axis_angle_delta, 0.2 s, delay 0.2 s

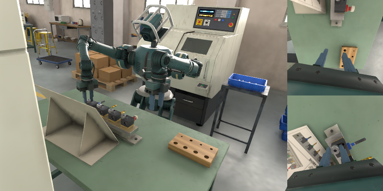R 517 -194 123, 0 0 -100, -91 41 0, 28. L 603 253 245, 0 0 -100, -93 36 0, 46. Base. Camera 1327 496 631, -84 -35 -41, -41 91 6

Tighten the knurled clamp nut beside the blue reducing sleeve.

right position: -0.2 -0.1 0.0; rotation: -0.02 0.03 -1.00 6.5; gripper: 0.0
left position: 0.0 0.0 0.0
base: 0.0 0.0 0.0
